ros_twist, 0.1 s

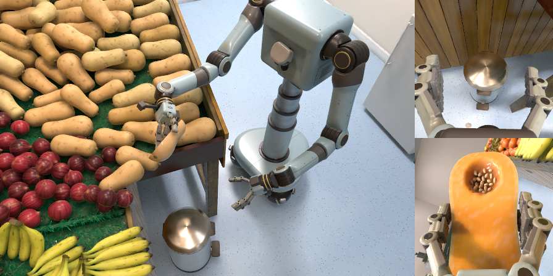R 765 96 1063, 47 88 -3, 45 -27 -85, 88. L 602 256 734, 76 -46 -47, -52 -85 -1, 104. Camera 1024 681 1864, -36 -50 -79, -80 60 -1

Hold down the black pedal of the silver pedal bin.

right_twist: {linear: {x: 0.000, y: 0.000, z: 0.000}, angular: {x: 0.00, y: 0.00, z: 0.00}}
right_gripper: {position: 0.071}
left_twist: {linear: {x: 0.000, y: 0.000, z: 0.000}, angular: {x: 0.00, y: 0.00, z: 0.00}}
left_gripper: {position: 0.104}
